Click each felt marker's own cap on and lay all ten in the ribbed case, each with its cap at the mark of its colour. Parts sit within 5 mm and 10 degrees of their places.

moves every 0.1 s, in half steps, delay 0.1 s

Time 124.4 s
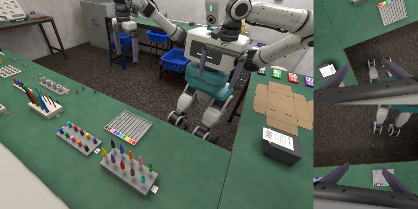C540 R463584440500600500573500431128e486536509 L564584387500600500427500568128e638531384

hold
R500496500 L500496500
R500486500e500486500 L500486500e500486500
R500472500e500470500 L500472500e500470500
R500460500e500460500 L500460500e500460500
R500452500e500458497 L500452500e498458501
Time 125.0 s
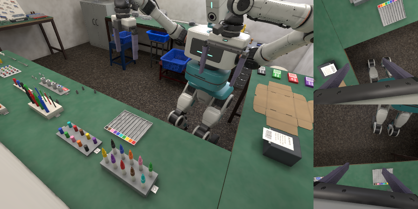C540 R463579441500600500573500431128e486533509 L564580387500600500427500568128e638528384

R500450500e502456496 L500450500e498458501
R500456500e502458499 L500456500e498458501
R500460500e500460500 L500460500e500460500
R500462500e500460500 L500462500e500460500
R500462500e500460500 L500462500e500460500
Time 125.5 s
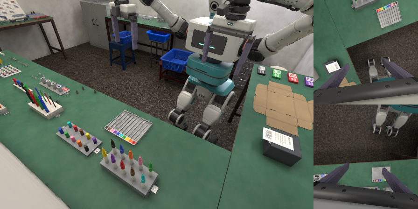C540 R463566440500600500573500431128e487521509 L564567387500600500427500569128e638516385

R500460500e500460500 L500462500e500460500
R500460500e500460500 L500460500e500460500
R500460500e500460500 L500460500e500460500
R500460500e500460500 L500460500e500460500
R500462500e498462501 L500462500e500460500
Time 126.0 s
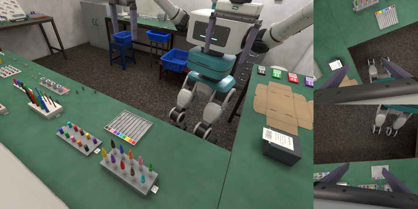C540 R463555440500600500573500431128e487510509 L564556387500600500427500568128e638505385

R500468500e497462502 L500466500e502462499
R500478500e496466505 L500476500e502466496
R500490500
hold
hold
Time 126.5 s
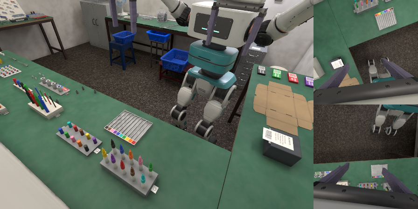C540 R463549441500600500573500431128e486501509 L564550387500600500427500569128e638496384

hold
hold
hold
R500498500 B506500502
B517500506
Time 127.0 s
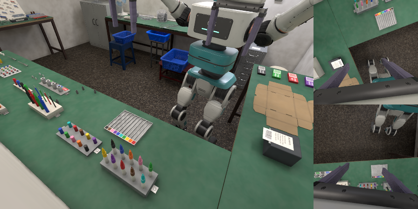C540 R463549440500600500573500431128e486501509 L564550387500600500427500568128e638496384

B529500510
B541501513
B550501516
B557501519
B561501521
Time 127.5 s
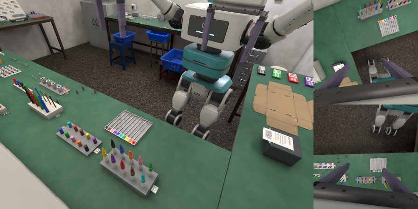C540 R452549419500600500576500435128e474501492 L556549370500600500424500565128e631496373

B563501521
R500500497 L502500499 B561501521
B557501519
R501498502 L501498502 B550501517
B541501514
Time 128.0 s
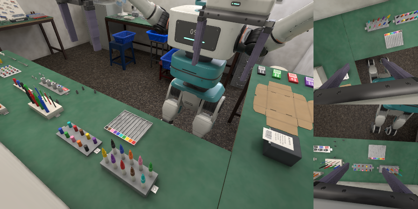C540 R436549382500600500581500441128e452501456 L543550342500600500419500559128e618496351

B531500511
B519500506
hold
hold
hold
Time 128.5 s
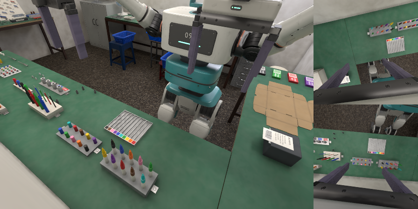C540 R431549369500600500582500443128e444501440 L539550332500600500418500557128e613496340

hold
hold
hold
hold
L520500490
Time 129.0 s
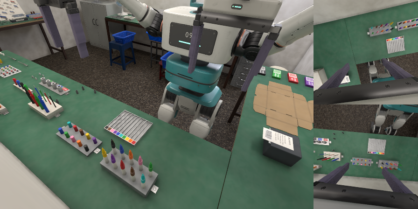C540 R432549370500600500582500443128e444501441 L540549332500600500418500557128e613496341

L540500480
L560500471
L571500465e557524500
L576500464e560526503
L576500464e554528503
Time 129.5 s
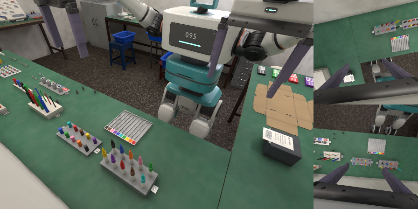C540 R432549369500600500582500443128e444501441 L554549325499600500418499557128e623501340

L568500468
L554500473
L529500486
hold
L500498500
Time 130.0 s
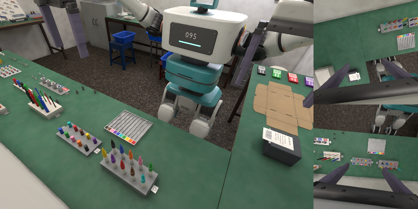C540 R432549369500600500582500443128e444501441 L567550319499600500418499557128e635508340

hold
hold
R500502497
R503510490496500498500
R509520481494500495500
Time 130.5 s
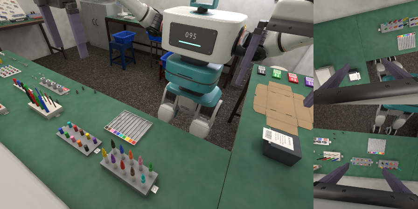C540 R432549369500600500582500443128e444501441 L567549319500600500418500557128e635508340

R513528473492500493500
R518538464488500491500
R524546455486502488500
R531552448483502483500
R539556442480504480500
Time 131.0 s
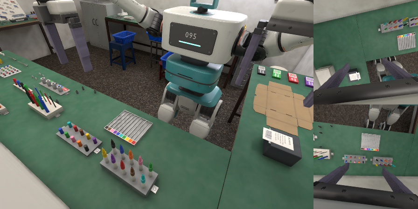C540 R437559359509599489581487443128e441506440 L567549319500600500418500557128e635508340

R548558437478506477500
R554558435475508473500
R560556433475512469500
R565550433475516466500e478546504
R569544435474520462500e478548504
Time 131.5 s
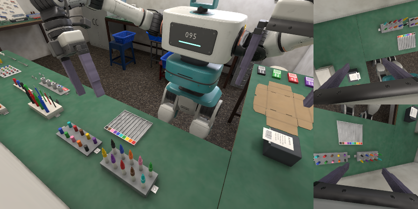C540 R451575342531589467569455443128e434518439 L567549319500600500418500557128e635508340

R568536438474524457500
R563528441474526455500
R557518446476530453500
R548510450478536449500
R535504457478540447500
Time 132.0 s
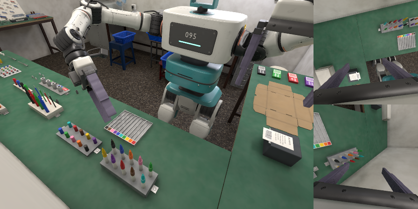C540 R469583326551561439529422445128e428533441 L567549319500600500418500557128e635507340

R520498466481542447500
R508494474484542445500
R501490482487544442500
R491492492492546442500
R480494500495546442500
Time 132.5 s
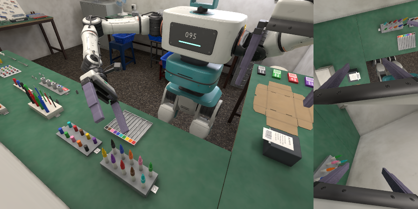C540 R472582318542525413464417459128e425550447 L567549319500600500418500557128e635508340

R467500509496546444500
R457510519497548445500
R452518530499548448500
R447526539502546452500
R444534546504544455500
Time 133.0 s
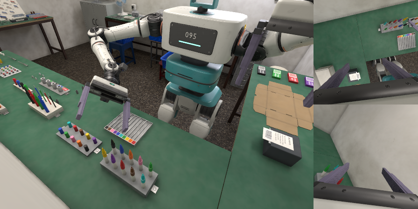C540 R462585323508509401414449488128e425564456 L567549319500600500418500557128e635508340

R446540552505544459500
R450542557506542464500
R456544562508538467500
R459542562509536471500
R466540562507534475500e508522524
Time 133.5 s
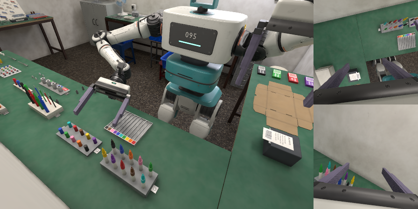C540 R448596339474519405404483523128e426571465 L567549319500600500418500557128e635507340

R471538558507530480500e508522524
R476534555507526482500
R481526549507522485500
R485522541506518488500
R490516530504514492500
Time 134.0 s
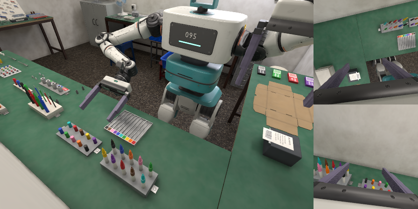C540 R442605354456531416411498546128e428575471 L567549319500600500418500557128e635507340

R494512522504510495500
R498506511
R500502503
hold
hold
R499496498500500500460
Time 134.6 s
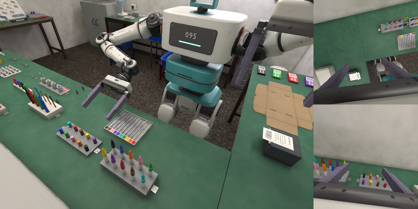C540 R440607358452534419414500551128e428575472 L567549319500600500418500557128e635507340

R499476498500500500460
R499462498500500500460
R494504495
R489558488
R489588485
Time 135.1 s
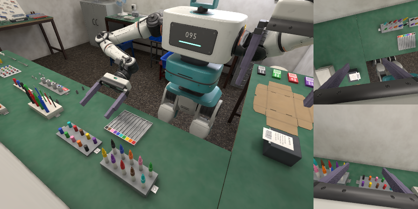C540 R439606357452534419414500551125e427574472 L568549319500600500418500557128e635507340

R491594487500500500460
R489590488500502500460
R490586490500502500460
R493570490500500500476
R495550494
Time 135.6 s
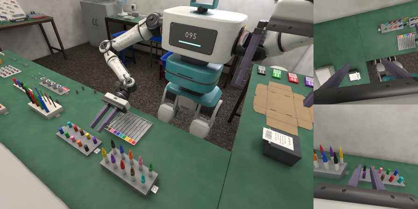C540 R436630353451534420415500552029e432585469 L567549319500600500418500557128e635507340

R498526497
R500508500
hold
hold
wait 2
R494512492
